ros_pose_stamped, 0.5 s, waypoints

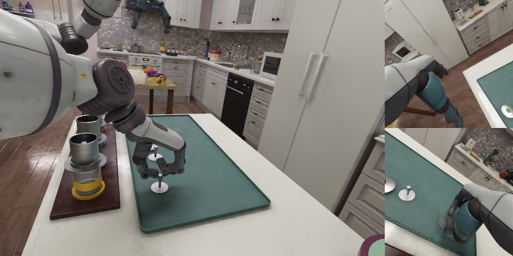R 727 -396 37, 0 -1 -100, 100 -4 0, 0, tips 24 44 134, 27 71 136, 9 54 93. L 818 189 384, 0 0 -100, -100 0 0, 119, tips 22 14 152, 30 -130 154, 6 -130 154. Camera 607 -798 353, 39 83 -39, 92 -38 11
right_pose: {position: {x: 0.7267, y: -0.3956, z: 0.0374}, orientation: {x: 0.722, y: 0.692, z: -0.001, w: 0.004}}
right_gripper: {position: 0.0000}
right_thumb: {thumb_x: 0.0238, thumb_y: 0.0437, thumb_z: 0.1339}
right_index: {index_x: 0.0270, index_y: 0.0706, index_z: 0.1363}
right_middle: {middle_x: 0.0088, middle_y: 0.0542, middle_z: 0.0926}
left_pose: {position: {x: 0.8183, y: 0.1892, z: 0.3837}, orientation: {x: -0.707, y: 0.707, z: 0.000, w: 0.001}}
left_gripper: {position: 0.1190}
left_thumb: {thumb_x: 0.0215, thumb_y: 0.0136, thumb_z: 0.1519}
left_index: {index_x: 0.0299, index_y: -0.1296, index_z: 0.1536}
left_middle: {middle_x: 0.0058, middle_y: -0.1301, middle_z: 0.1545}

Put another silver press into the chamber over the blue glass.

right_pose: {position: {x: 0.7256, y: -0.3930, z: 0.0574}, orientation: {x: 0.720, y: 0.694, z: 0.000, w: 0.001}}
right_gripper: {position: 0.0004}
right_thumb: {thumb_x: 0.0248, thumb_y: 0.0471, thumb_z: 0.1314}
right_index: {index_x: 0.0274, index_y: 0.0672, index_z: 0.1337}
right_middle: {middle_x: 0.0088, middle_y: 0.0535, middle_z: 0.0848}
left_pose: {position: {x: 0.8187, y: 0.1886, z: 0.3841}, orientation: {x: -0.707, y: 0.707, z: 0.000, w: 0.000}}
